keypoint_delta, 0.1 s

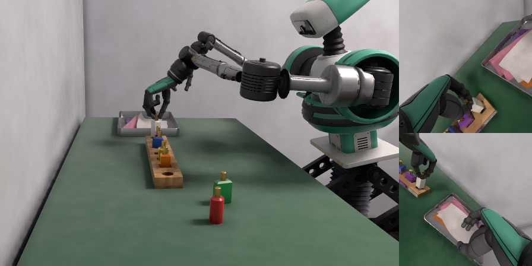R -66 200 1534, 1 100 0, -96 1 -29, 32, tips 15 23 124, 23 70 125, 7 70 125, -10 40 66, -21 39 60. L -131 259 1264, -2 100 -1, 100 2 -5, 3, tips 15 -36 124, 24 -53 125, 6 -56 125, -10 -43 56, -22 -42 51. Base. Camera 370, 1 24 97, 100 -5 0

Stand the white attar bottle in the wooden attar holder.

R500500500504500501496500499t500500500i500500500m500500500r500500500l501500499 L501502502496501499505501499t500491497i499504498m499506497r500501500l500500500 B500500500
